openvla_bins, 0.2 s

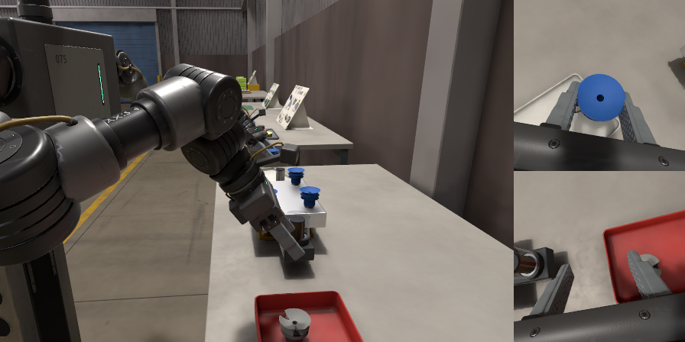R 57 112 575, 58 74 34, 10 35 -93, 66. L 58 -64 1263, 70 70 -15, -44 24 -87, 45. Camera 421, -1 -96 -29

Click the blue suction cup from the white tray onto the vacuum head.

133 111 148 127 134 157 153 126 130 98 128 157 135 82
